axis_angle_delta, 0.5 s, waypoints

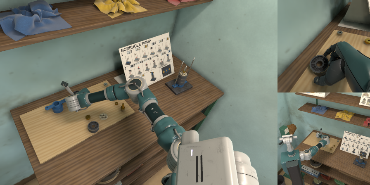R 621 -555 34, 55 -33 -77, -51 -86 0, 46, tips 15 5 125, 15 88 126, 6 44 74, -10 40 66, -22 40 59. Base. Camera 226 129 886, 4 -69 -72, -98 -18 12

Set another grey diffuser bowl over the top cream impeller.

position: 0.0 0.0 0.0; gripper: 3.7; thumb: 0.0 0.4 0.0; index: 0.0 -0.9 0.0; middle: 0.0 0.0 0.0; ring: 0.0 0.0 0.0; little: 0.0 0.0 0.0
base: 0.0 0.0 0.0
